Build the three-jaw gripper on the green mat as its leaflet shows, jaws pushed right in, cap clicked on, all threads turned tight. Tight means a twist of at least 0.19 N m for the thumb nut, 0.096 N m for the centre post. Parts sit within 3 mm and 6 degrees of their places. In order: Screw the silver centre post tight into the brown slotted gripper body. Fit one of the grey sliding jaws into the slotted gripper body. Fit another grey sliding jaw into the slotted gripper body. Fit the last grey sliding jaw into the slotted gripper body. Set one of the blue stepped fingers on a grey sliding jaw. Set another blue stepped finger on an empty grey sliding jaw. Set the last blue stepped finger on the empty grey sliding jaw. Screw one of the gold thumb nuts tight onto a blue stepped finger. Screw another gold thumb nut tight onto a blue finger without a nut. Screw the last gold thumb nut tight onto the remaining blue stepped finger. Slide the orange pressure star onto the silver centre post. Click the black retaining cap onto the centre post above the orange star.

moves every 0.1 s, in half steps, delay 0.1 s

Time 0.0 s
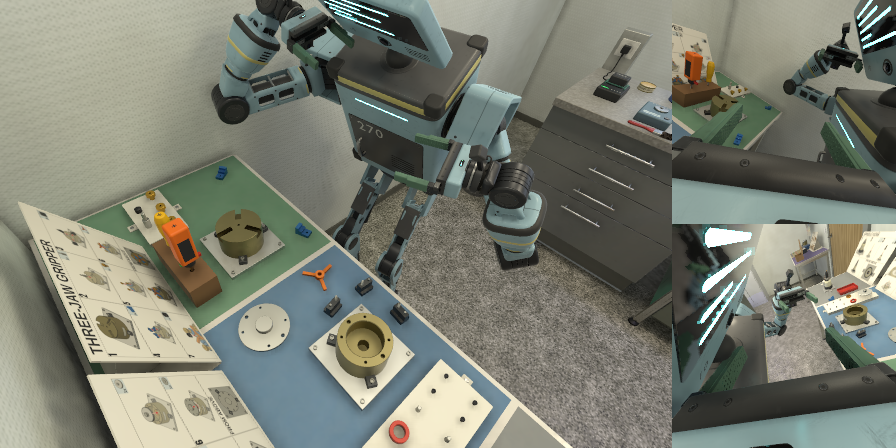C546 R506582466571529435430517431110e429633497 L545610407412508548545476586110e629673395

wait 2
R499496499500500497500
R497492494501500493500
R496488490503500486500
R494482486503498480500e501518504
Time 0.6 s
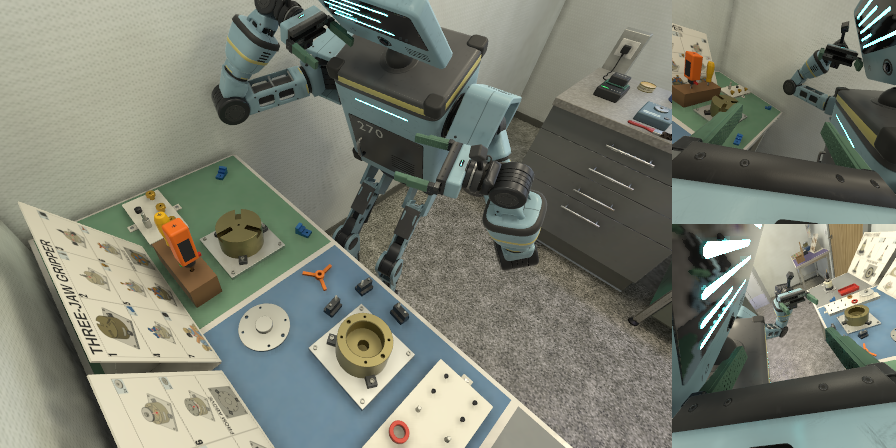C546 R505581466572527435430520431110e429633497 L545610407412508548545476586110e629673395

R489476483501498476500e501520510
R483472477503500472500e504524507
R477468472503500466500e506530506
R469466466503500460500e507534507
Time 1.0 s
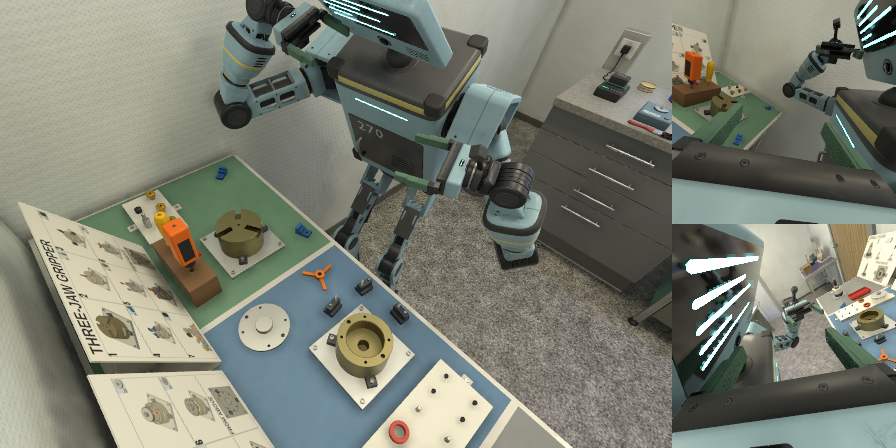C546 R502574461577511437438537431110e430639499 L545610407412508548545476586110e629673395

R462464462504502456500e509536508
R455462461505500452500e510536510
R453462462508496449500e510534510
R463460469511490446500e509526508
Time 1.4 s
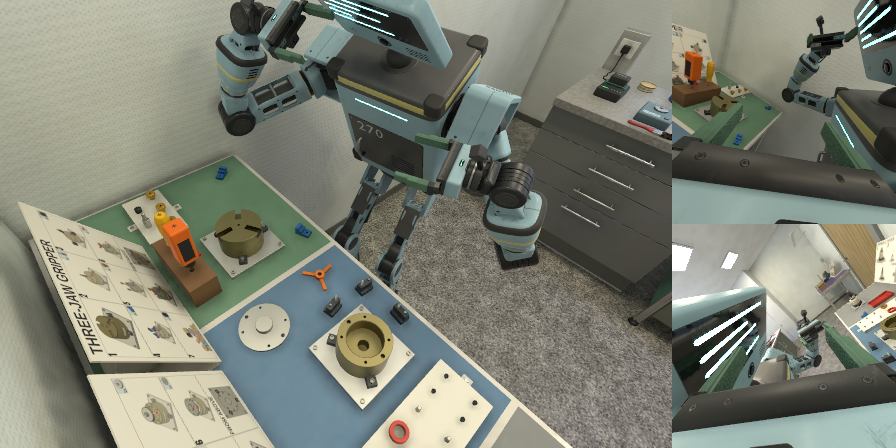C546 R494567454577490437452556433110e431645500 L545610407412508548545476586110e629673395

R479454482517480443500e504512504
R491446492522468440500e500500500
R493440496528460438500e497492497
R487436493531456435500e497488497
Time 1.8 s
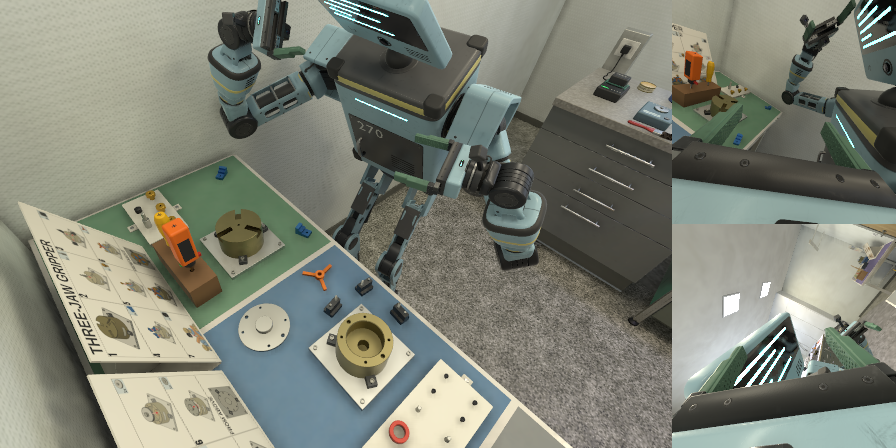C546 R490555450578463450500580440110e432647501 L545610407412508548545476586110e629673395

R473434485535456431500e497488497
R459436473538456428500e497488494
R443442458542456423500e496488496
R428452442545456421500e497488497
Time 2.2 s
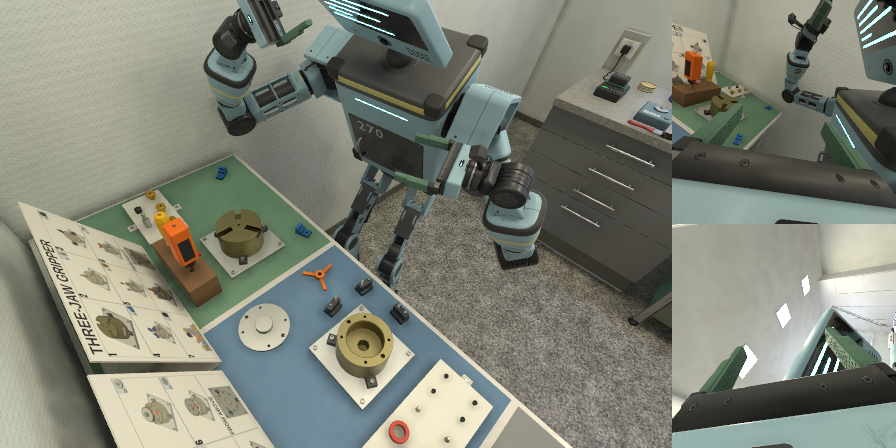C546 R483543446568439460553579469110e431645500 L545610407412508548545476586110e629673395

R416466428546458419500e497486497
R412482416549462416500
R419500409552466419500
R433518411551470426500
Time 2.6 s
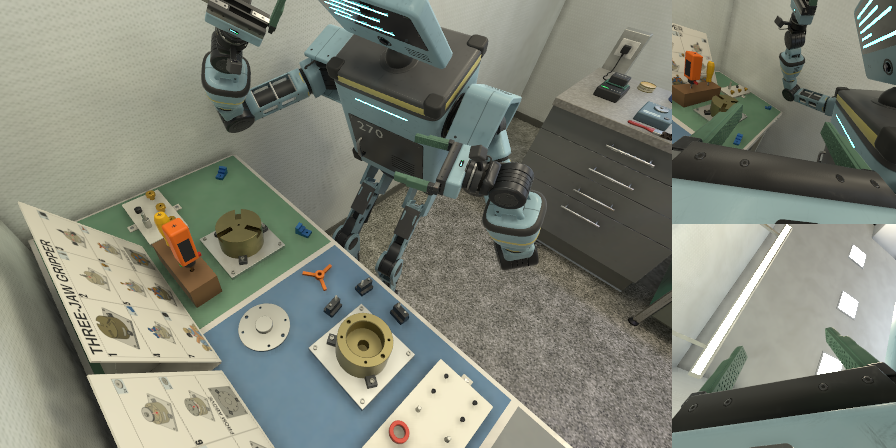C546 R465536429537421451593535514110e431642499 L545610407412508548545476586110e629673395

R440536413551476429500
R440558413552482428500
R439578414553488429500
R436596420553494429500e486470520
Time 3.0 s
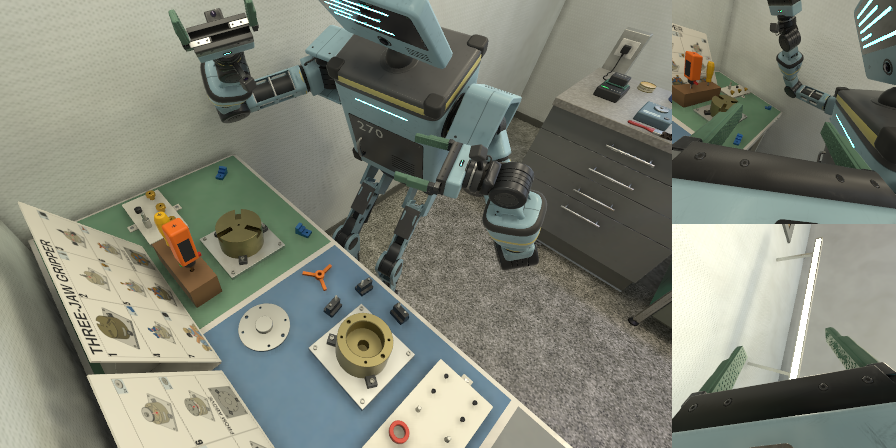C546 R451546410507433426591474533110e428636502 L545610407412508548545476586110e629673395

R435598435549498425500e490472513
R439556462529500422500e503488486
R445496490505500421500e520508452
R449468506488500421500e532522433
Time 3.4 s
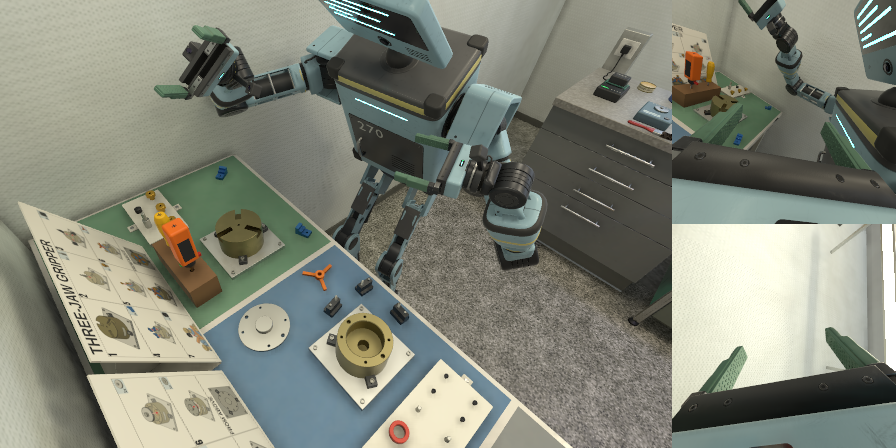C546 R438561398479460411559422521110e427632503 L545610407412508548545476586110e629673395

R446470512484500422500e538528431
R442486513483498421500e542530432
R441508512484498422500e545532438
R441524512487498422500e548530443
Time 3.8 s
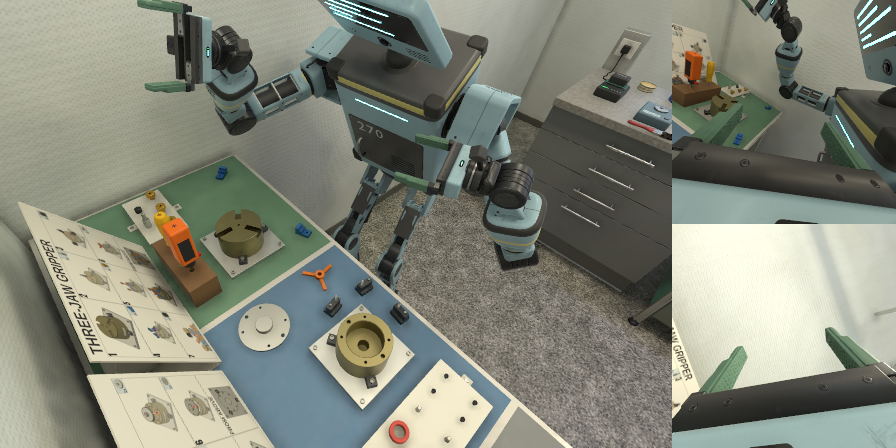C546 R426557400460469414506405531110e434637489 L545610407412508548545476586110e629673395

R445542507490496422500e549528447
R452556503493496425500e551528452
R458566500494496429500e549526456
R466572497494496432500e548524460
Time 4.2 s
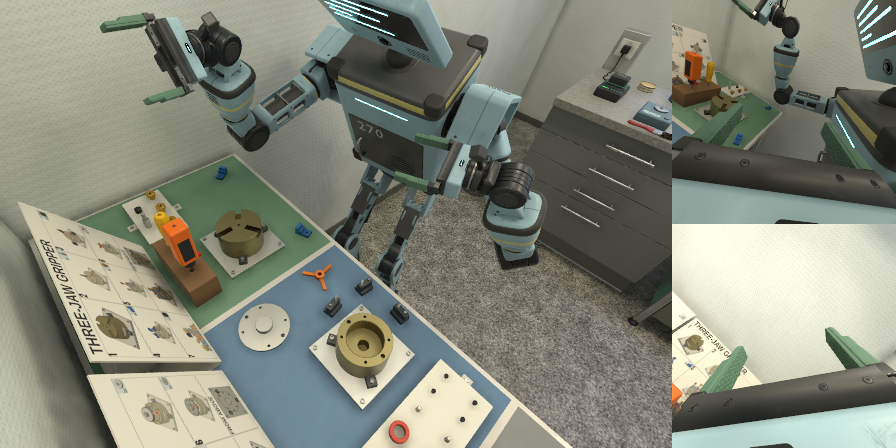C546 R415566401451490414453419536110e444643478 L545610407412508548545476586110e629673395

R475578494497494435500e546520464
R484580493500494438500e545516469
R490578493501494442500e541514473
R497576492501496448500e539514477
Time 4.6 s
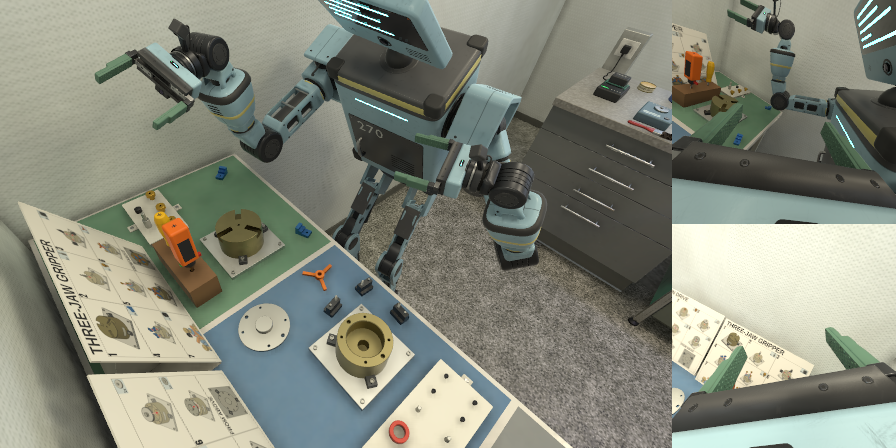C546 R410583400455511411420452535110e454648470 L545610407412508548545476586110e629673395

R503572491503496452500e537512480
R507564493503496458500e531510483
R508558494503496463500e527510487
R510550496503496469500e524506487
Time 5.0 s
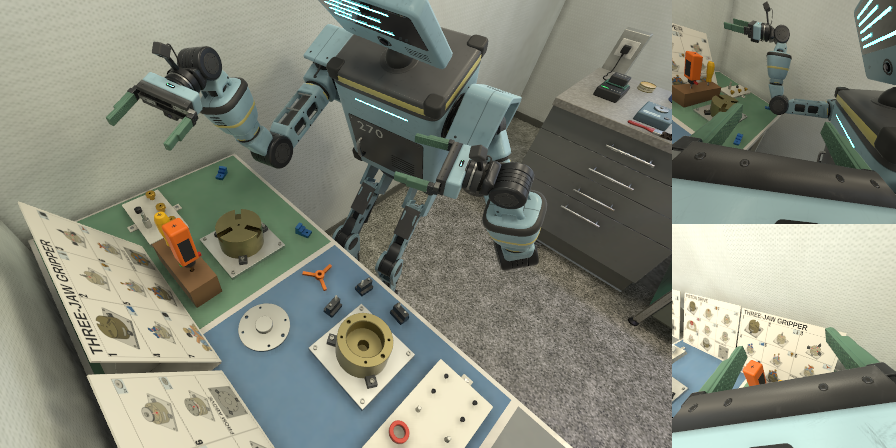C546 R410598399465526410407481531110e462651466 L545610407412508548545476586110e629673395

R510540496503496475500e521504490
R510532496503496480500
R506522497503498486500
R504514499
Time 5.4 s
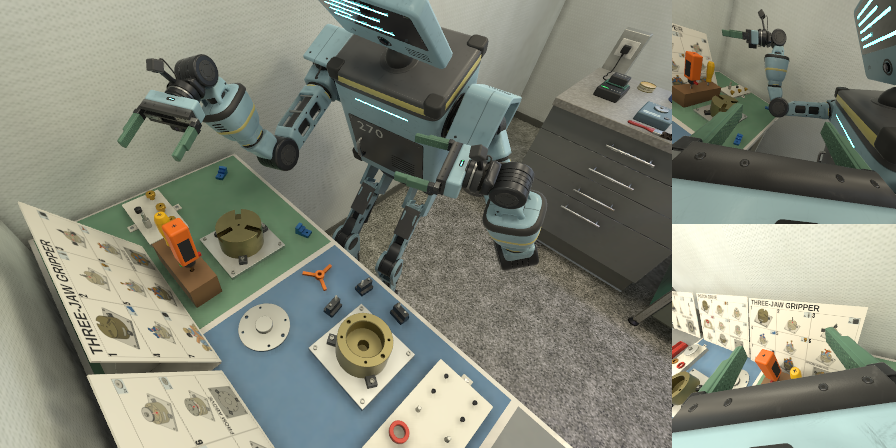C546 R412607398473534410404499528110e467652464 L545610407412508548545476586110e629673395

R501504499500500497500
hold
R500500500
hold
R500494500500500500460
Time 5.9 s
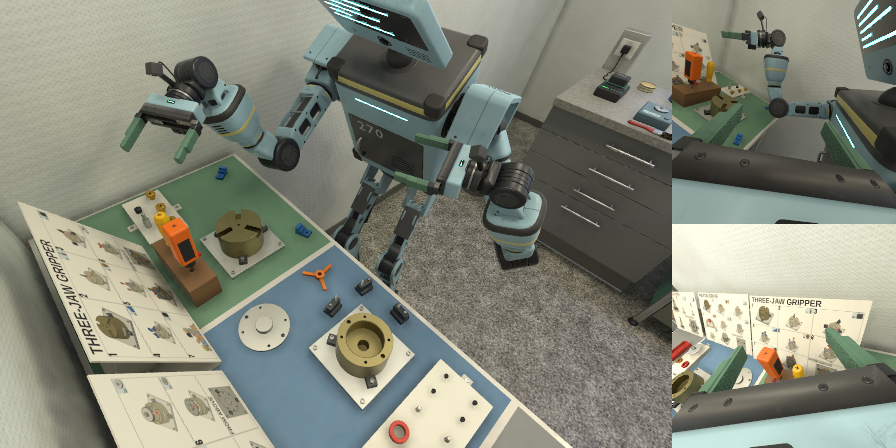C546 R413607398474534410404500528110e467652464 L545610407412508548545476586110e629673395

R500450500500500500460
R500400500501500501460
R501372501501500501460
R501378501500500500461
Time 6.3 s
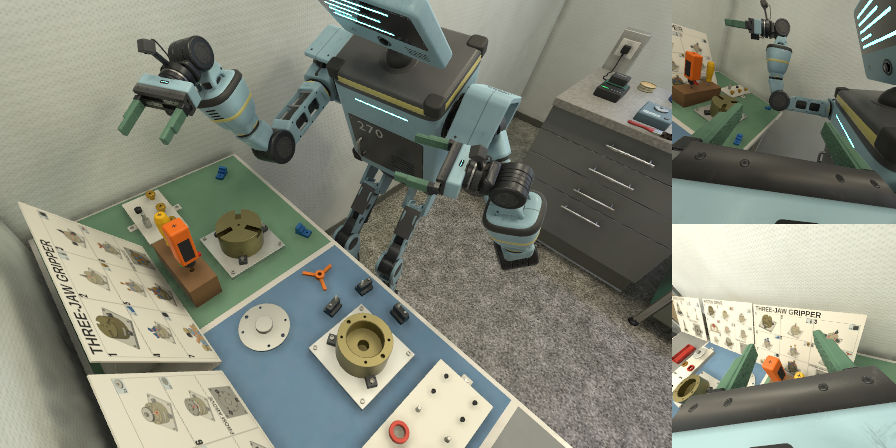C546 R413590398474534410404500528065e463638460 L545610407412508548545476586110e629673395

R501422501
R499472501
hold
R499500499
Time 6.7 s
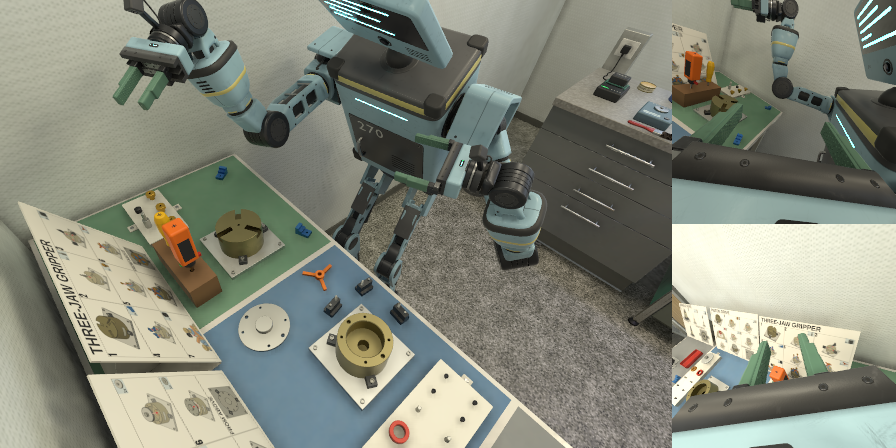C546 R413580398474534410404500528040e461629459 L545610407412508548545476586110e629673395

hold
B504504502
B511511506
B518519511
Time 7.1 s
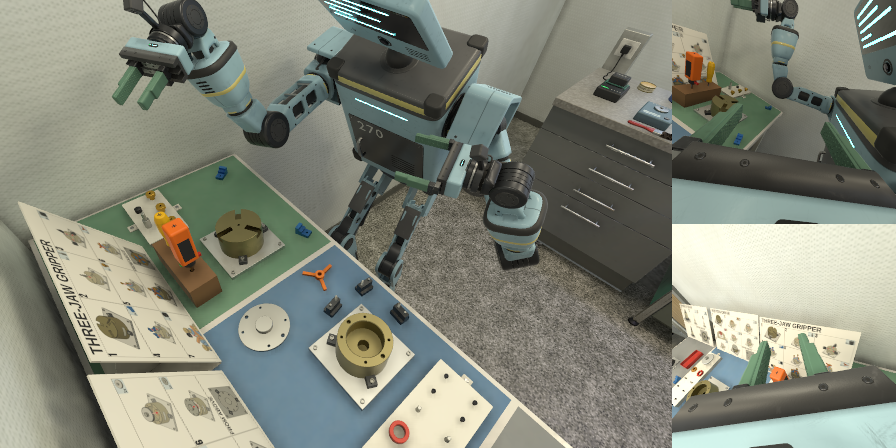C546 R413579395474534409404500527040e461629456 L545610406412508547544477587110e630673393

B524525515
B529530518
B531532519
R500500500 B530531518
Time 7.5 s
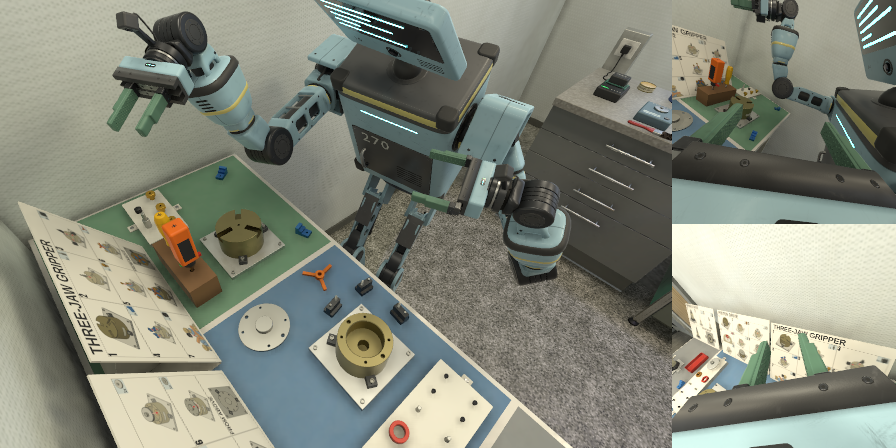C546 R420580374478534408403500523040e465629440 L552610390410508543540476588110e636673384

B527528516
B521522513
B515515509
B507507504
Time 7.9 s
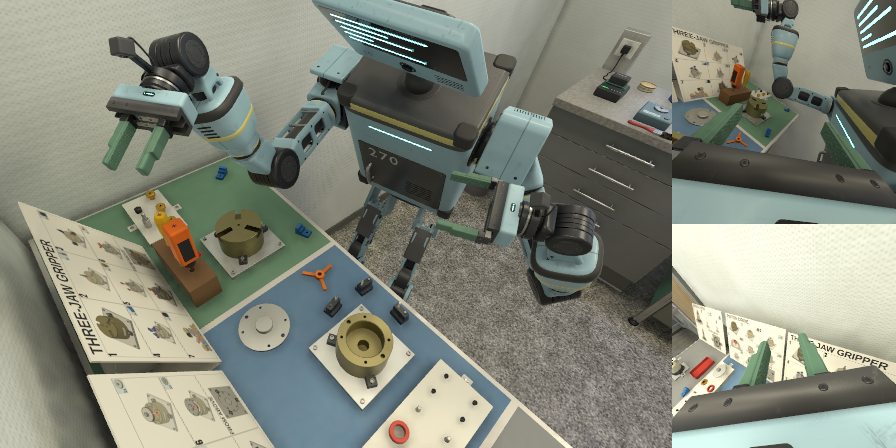C546 R429580350483534408402500519040e471629416 L560610372408507539536476590110e645673369

hold
hold
hold
hold
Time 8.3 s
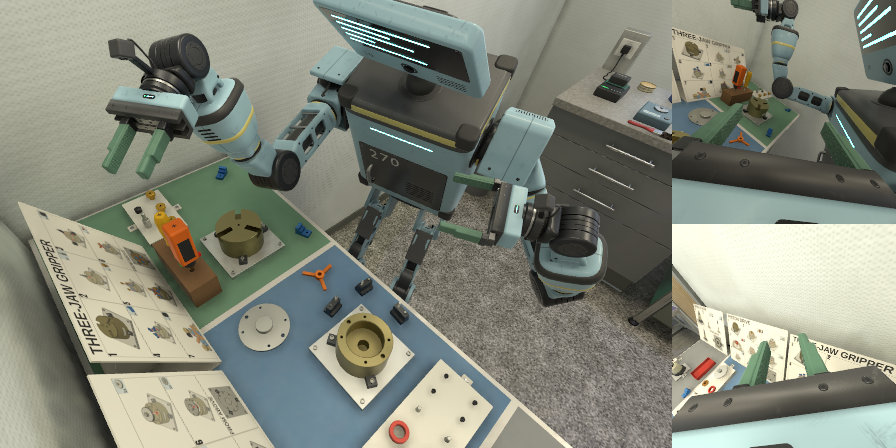C546 R429580351483534408402500519040e471629416 L560610373408508539536476590110e645673369

hold
hold
hold
R487506516511492517496
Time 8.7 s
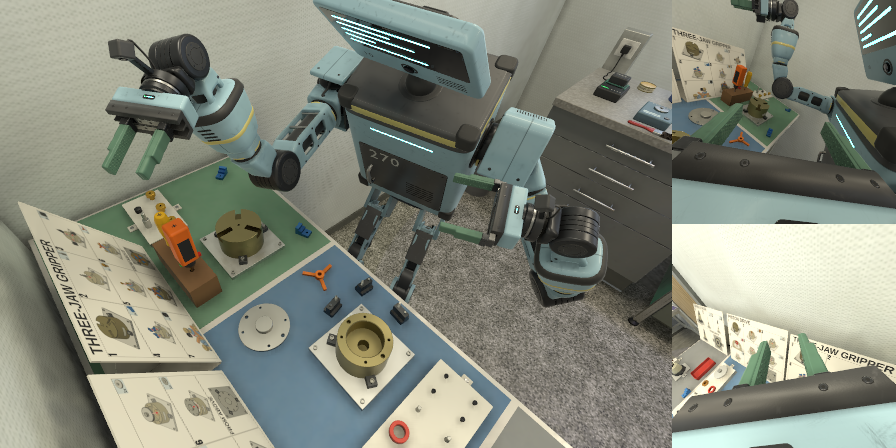C546 R429580350483534408402500518040e471629416 L560610373408508539536476590110e645673369

R473512533525482534500
R460522549534474547500
R452532558540466555500
R449542563544460560500
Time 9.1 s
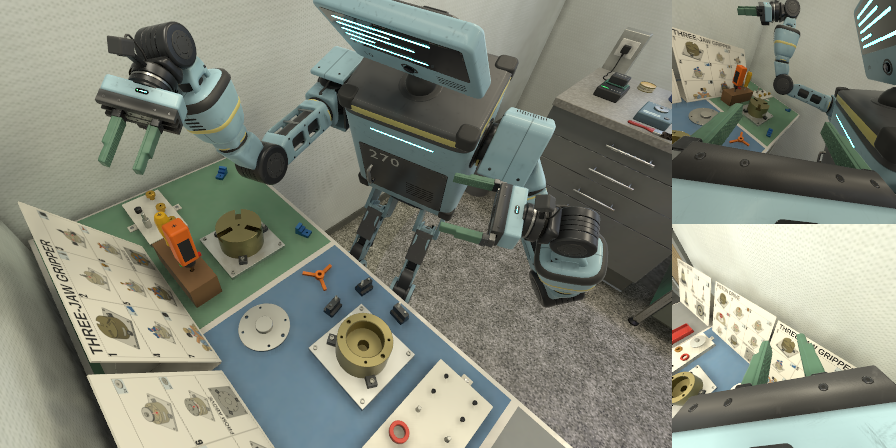C546 R423583358485547413404472502036e463627420 L560610372408508539536476590110e645673369

R447546567546454558500
R448550566546448555500e427486566
R448552566543446552500e416488587
R445556569542442548500e418486602
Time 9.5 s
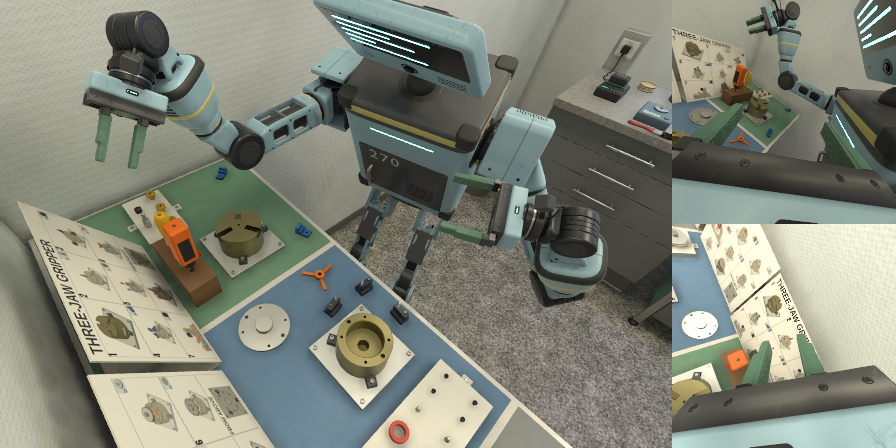C546 R412593371488568428432441456036e448624432 L560610372408507539536476590110e645673369

R447560570541438544500e433484597
R448562569540436539500e449482586
R448566569541432536500e460480577
R448570569540430532500e470482567
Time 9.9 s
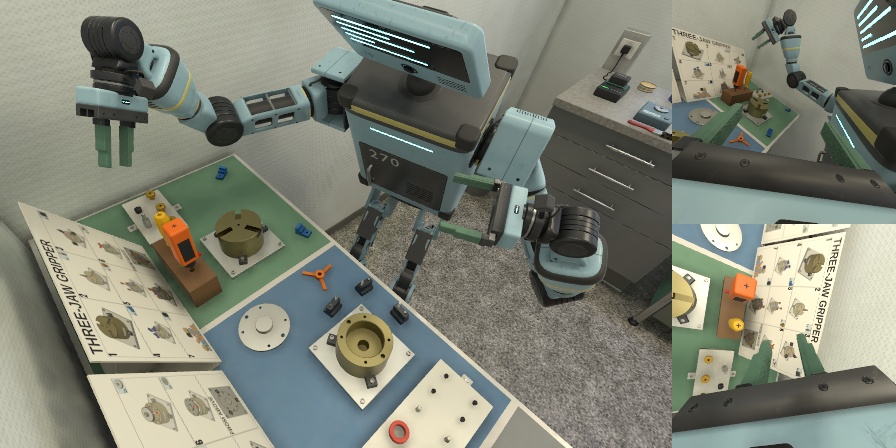C546 R401607386491585448481447417036e433621452 L560610372408507539536476590110e645673369

R450576568539428528500e478488558
R451580566536428525500e479488556
R451584566535426520500e482482559
R453590562533430514500e487486550
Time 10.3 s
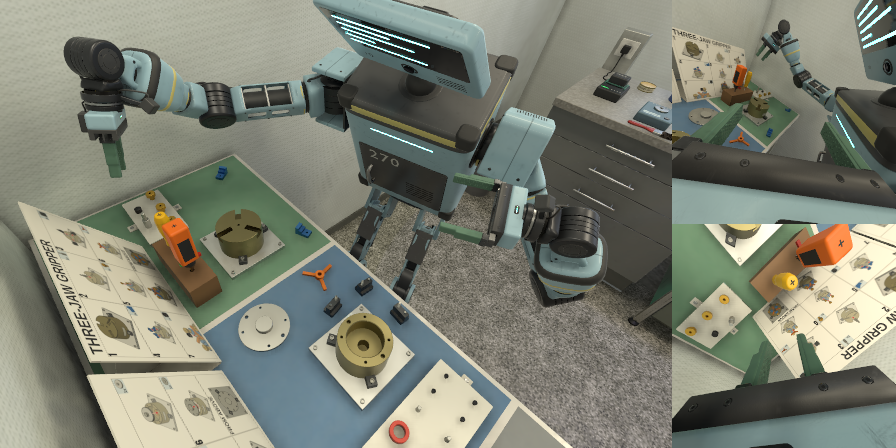C546 R391623401495595470537474411036e428618466 L560610372408508539536476590110e645673369

R456596560532434510500e493502532
R462602552526440507500
R466602544524448504500
R472604536520460502500
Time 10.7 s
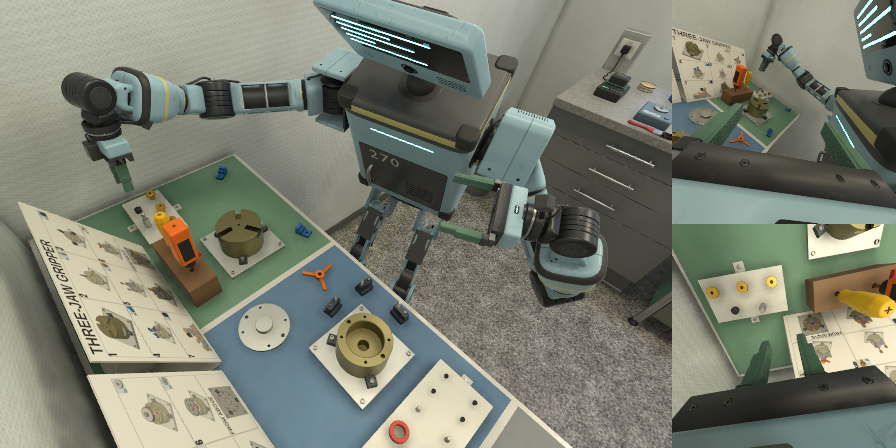C546 R382644412499599490576494435036e426619474 L560610372408508539536476590110e645673369

R482600525513470500500
R488584517508480501500
R492566512506488501500
R497542505503494500500
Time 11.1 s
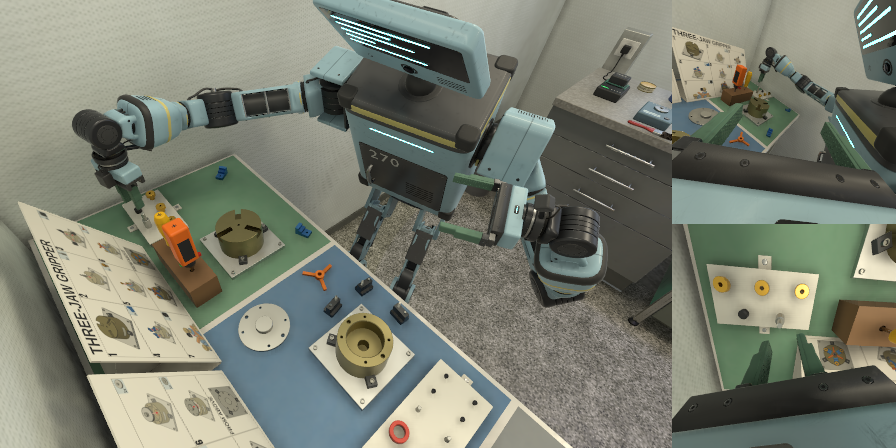C546 R378665418500600499588500452036e426627475 L560610372408508539536476590110e645673369

R498526504500496500500
R500512500500498500500
R500504500
hold
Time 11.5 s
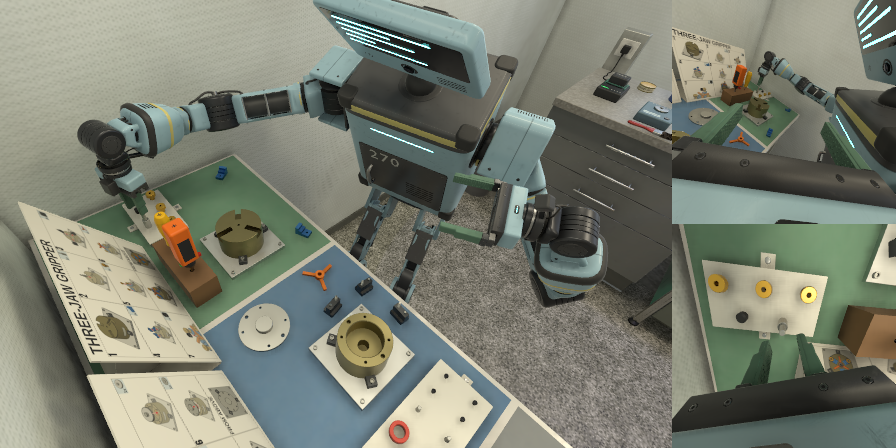C546 R378669418500600500589500454036e426629476 L560610373408508539536476590110e645673369

hold
hold
R501514504
R501530507
R500544510
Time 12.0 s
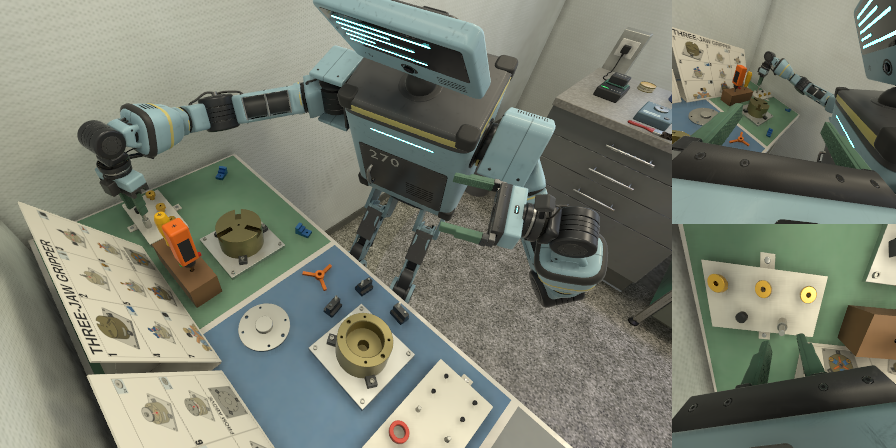C546 R378670418500600500589500454036e426629476 L560610372408508539536476590110e645673369

R501548507
R503550503e502514512
R501546502
R500534500
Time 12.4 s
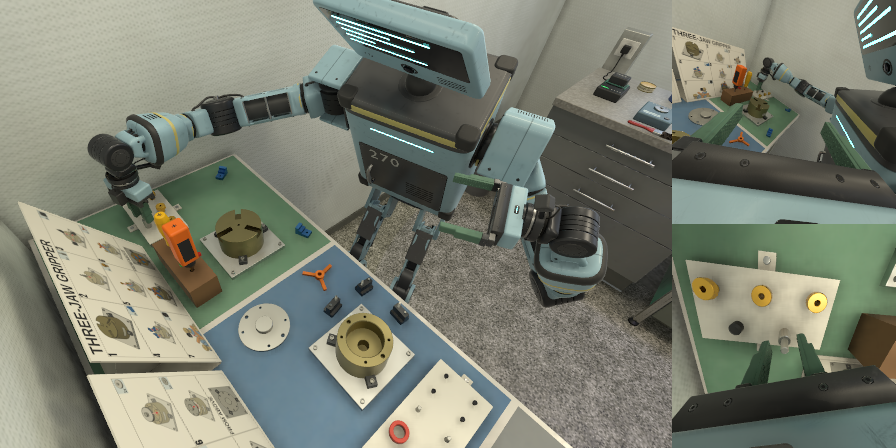C546 R378681420500600500589500454036e426634479 L560610372408508539536476590110e645673369

R500522500
R500510500
hold
R500500500
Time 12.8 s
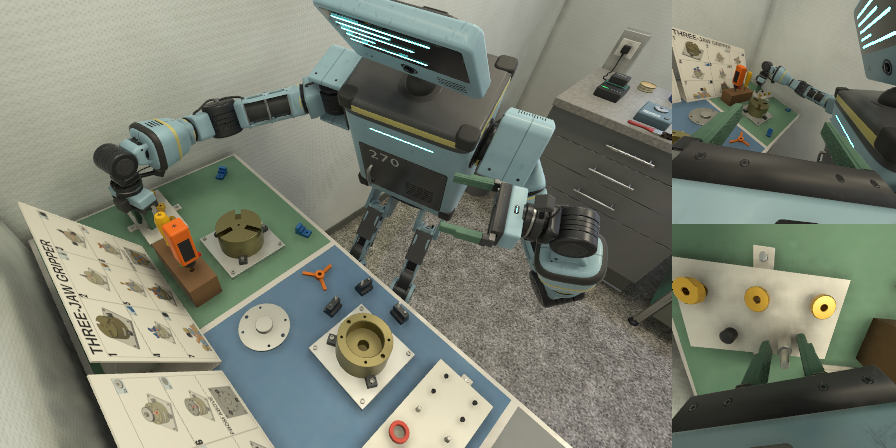C546 R378685420500600500589500453036e427635479 L560610372408508539536476590110e645673369

R500500500500500500464
hold
hold
hold
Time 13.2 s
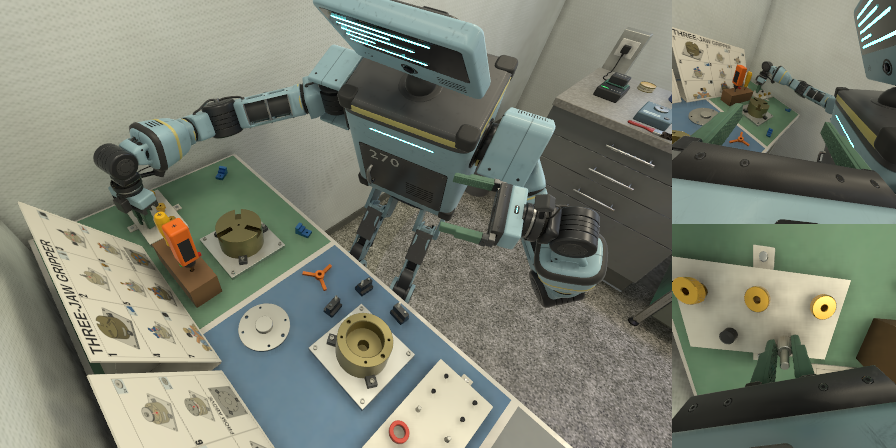C546 R378685420500600500589500454018e427635479 L560610372408508539536476590110e645673369

hold
hold
R500470500
R500438500
R499410498
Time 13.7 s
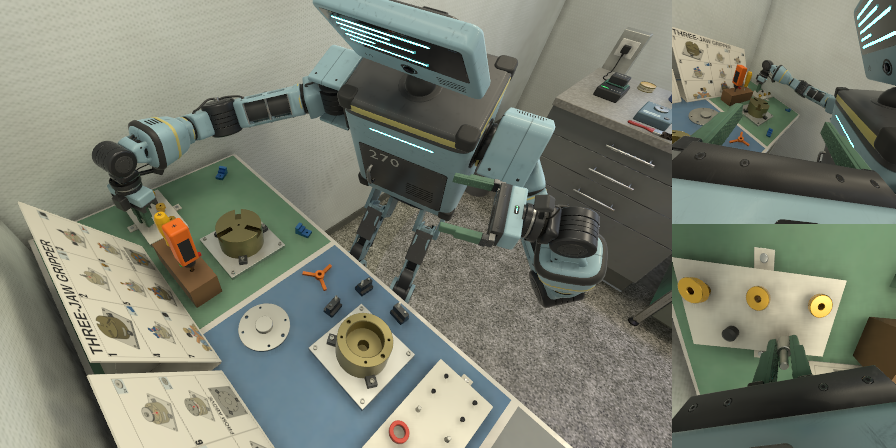C546 R378681420500600500589500454017e427634479 L560610372408508539536476590110e645673369

R502408499
R502438499
R500478500
hold
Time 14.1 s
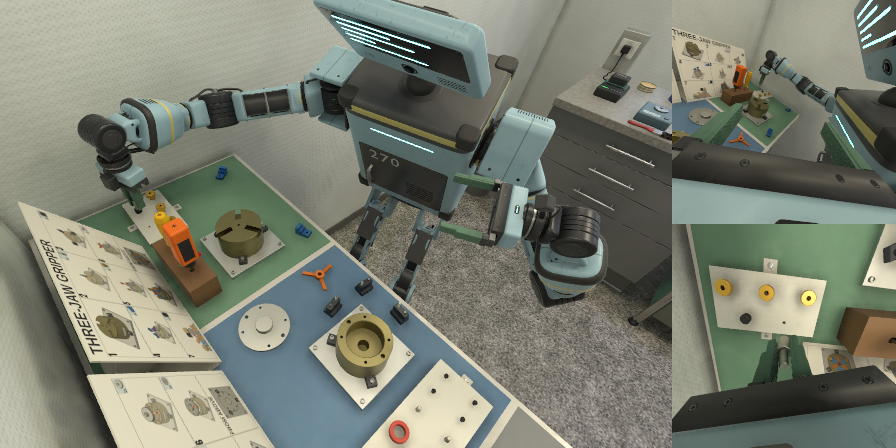C546 R378666420500600500589500454017e426628478 L560610372408507539536476590110e645673369

hold
R502498499 L500498500
R502486499e503494497 L501488502e513482503
R500468500498500501500e508484494 L503472503498500501500e525460505
R500450500e512470490 L503456503e528440505
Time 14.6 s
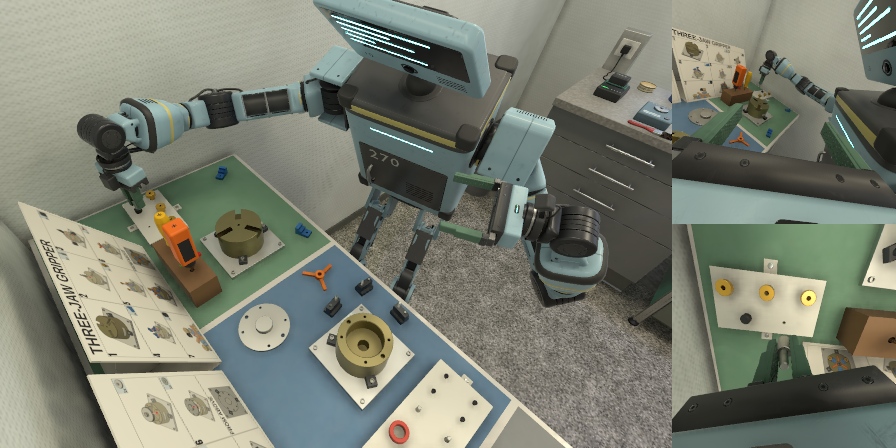C546 R378664420500600500589500453017e426626477 L560608373408507539536477590110e648669369

R500442500498500501500e514462486 L501446502498500501500e525432502
R502440499e516456484 L501442502e521430503
R500450500e517454486 L501450502e518440509
R500458500e518452488 L501458502e514448514
